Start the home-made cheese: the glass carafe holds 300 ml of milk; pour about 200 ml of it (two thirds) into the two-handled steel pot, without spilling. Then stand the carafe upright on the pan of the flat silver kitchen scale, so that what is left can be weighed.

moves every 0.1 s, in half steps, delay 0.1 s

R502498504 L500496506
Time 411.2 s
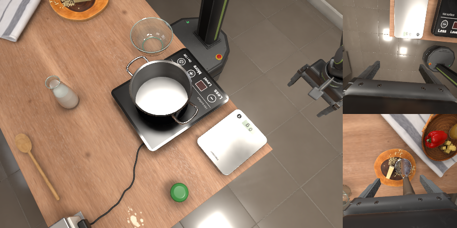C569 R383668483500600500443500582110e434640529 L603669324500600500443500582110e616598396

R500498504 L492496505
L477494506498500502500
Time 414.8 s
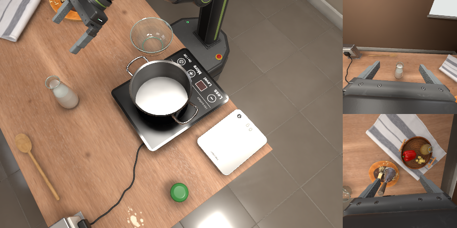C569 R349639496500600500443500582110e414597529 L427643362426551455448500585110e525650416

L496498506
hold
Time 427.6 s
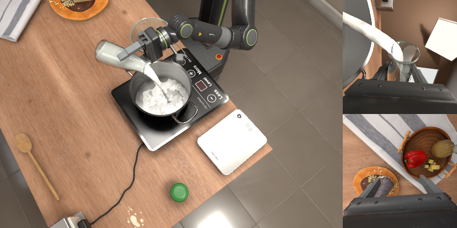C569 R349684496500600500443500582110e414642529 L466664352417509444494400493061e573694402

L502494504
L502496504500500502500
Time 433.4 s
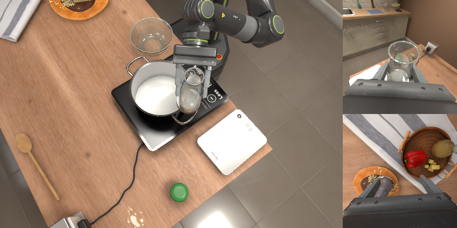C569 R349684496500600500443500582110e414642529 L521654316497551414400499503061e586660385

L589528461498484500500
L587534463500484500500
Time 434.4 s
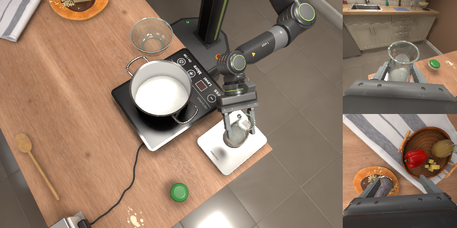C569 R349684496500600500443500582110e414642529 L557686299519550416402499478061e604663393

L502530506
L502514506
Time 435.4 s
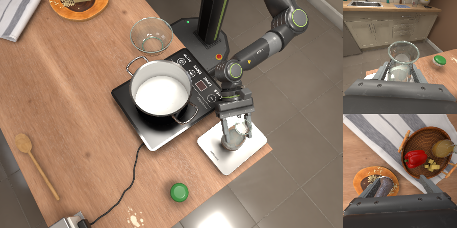C569 R349684496500600500443500582110e414642529 L557692299519550416402499478061e603666394

hold
L502508504
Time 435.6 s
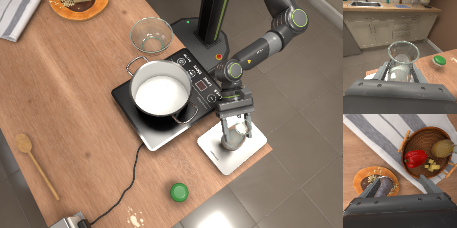C569 R349684496500600500443500582110e414642529 L557692299519550416402499478061e603666394

L502520504
L502524504
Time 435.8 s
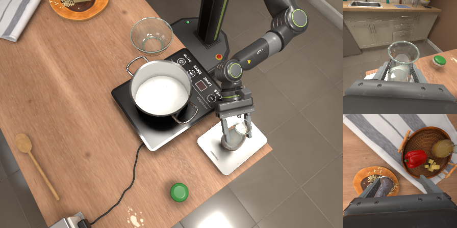C569 R349684496500600500443500582110e414642529 L557694300519550416402499478061e603668395

L500520504
L500516504
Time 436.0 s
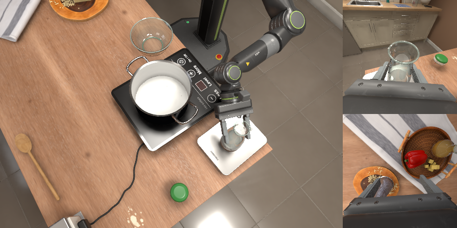C569 R349684496500600500443500582110e414642529 L557696299519550416402499478061e602669395

L502512504
L502510504
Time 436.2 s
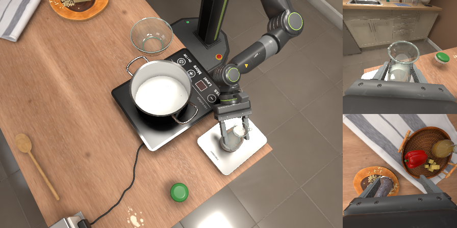C569 R349684496500600500443500582110e414642529 L557699299519550416402499478061e602672396

L502508504
hold
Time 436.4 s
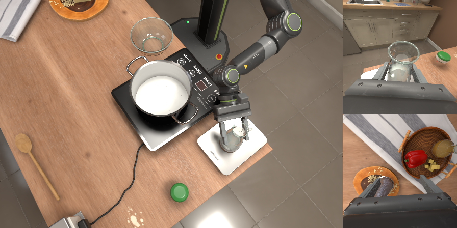C569 R349684496500600500443500582110e414642529 L557701299519550416402499478061e601673396

L502500504500498498500
hold
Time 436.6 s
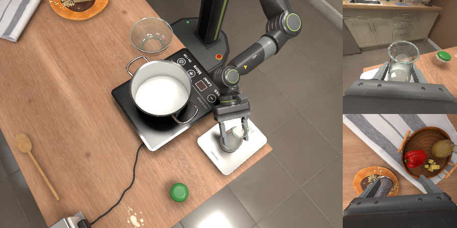C569 R349684496500600500443500582110e414642529 L557701300519550416402499478061e601673396

hold
L502500504500500500538
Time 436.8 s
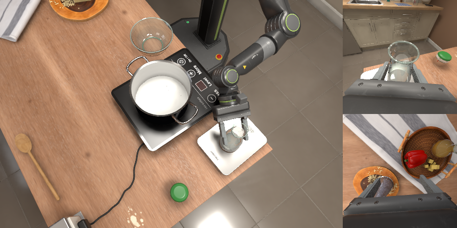C569 R349684496500600500443500582110e414642529 L557701300520550416403500477061e601673396

hold
hold
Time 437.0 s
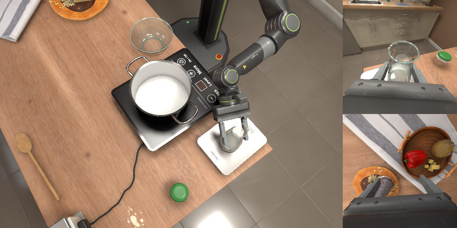C569 R349684496500600500443500582110e414642528 L557701300519550416403500477061e601673396

hold
hold
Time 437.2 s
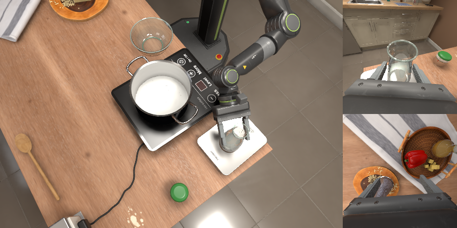C569 R349684496500600500443500582110e414642528 L557701300519550416403500477085e601673396

hold
L500496506
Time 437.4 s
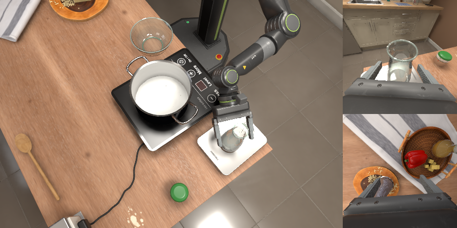C569 R349684496500600500443500582110e414642528 L557701300520550416403500477099e601673396

L496490520
L495482536
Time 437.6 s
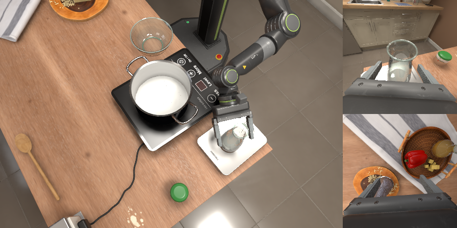C569 R349684496500600500443500582110e414642529 L557701300520550416403500477099e601673396

L492472556
L491466569
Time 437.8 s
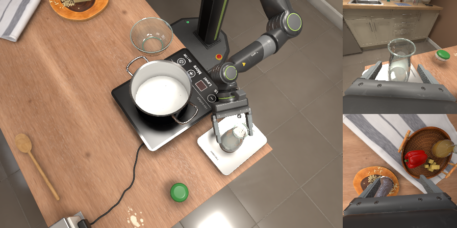C569 R349684496500600500443500582110e414642529 L556699305520550416403500477099e605671397

L490460577
L490458577
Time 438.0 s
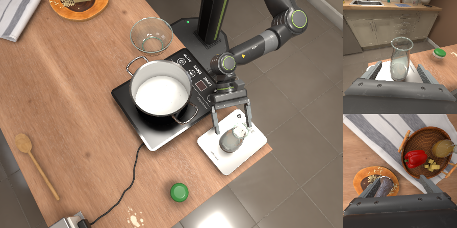C569 R349684496500600500443500582110e414642529 L555695313519550416403500478099e608667397

L493462570500500500500
L495466560
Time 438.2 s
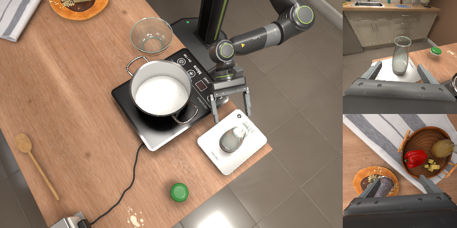C569 R349684496500600500443500582110e414642529 L554692319519550416403500478099e610665397

L499474544
L500482528
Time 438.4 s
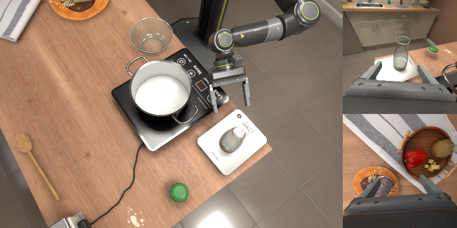C569 R349684496500600500443500582110e414641528 L553687327519550415402500478099e612660397

L501490514
hold
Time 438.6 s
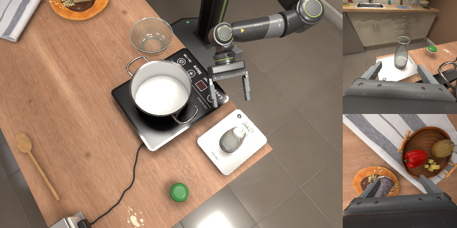C569 R349684496500600500443500582110e414641528 L553686329519550416402500478099e613659397

hold
hold
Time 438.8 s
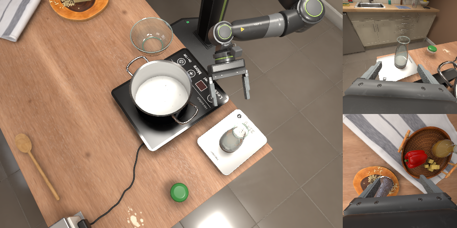C569 R349684496500600500443500582110e414641528 L553686329519550416403500478099e613659397

hold
hold
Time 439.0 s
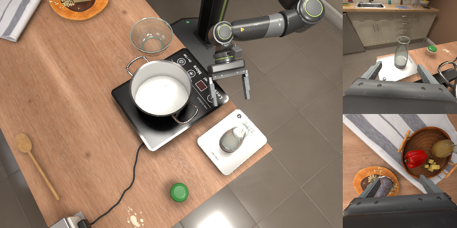C569 R349684496500600500443500582110e414642528 L553686329519550416403500478099e613659397

L504498502
hold
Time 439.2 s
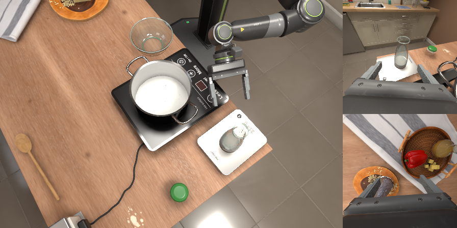C569 R349684496500600500443500582110e414642528 L553686329519550416403500478099e613659397

hold
hold
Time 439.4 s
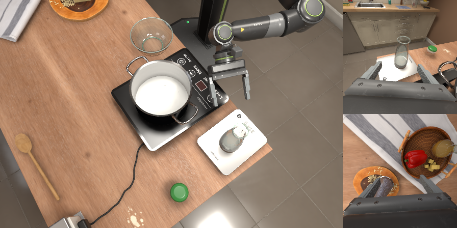C569 R349684496500600500443500582110e414642528 L553686329519550416403500478099e613659397

hold
hold
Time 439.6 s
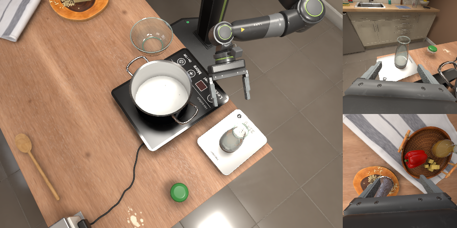C569 R349684496500600500443500582110e414642528 L553686329519550416403500478099e613659397

hold
hold
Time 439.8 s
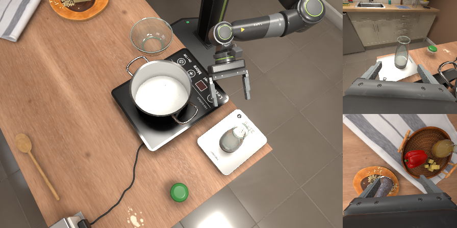C569 R349684496500600500443500582110e414642528 L553686329519550416403500478099e613659397

hold
hold
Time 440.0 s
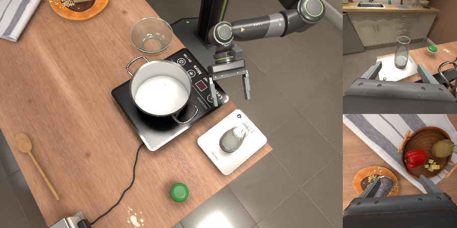C569 R349684496500600500443500582110e414642528 L553686329519550416403500478099e613659397

hold
hold
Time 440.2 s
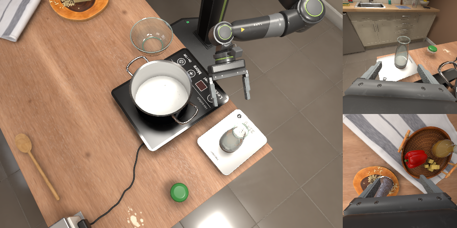C569 R349684496500600500443500582110e414642528 L553686329519550416403500478099e613659397

hold
hold
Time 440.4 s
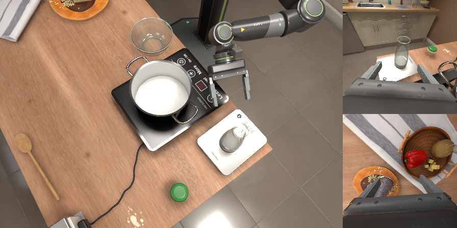C569 R349684496500600500443500582110e414642528 L553686329519550416403500478099e613659397

hold
hold
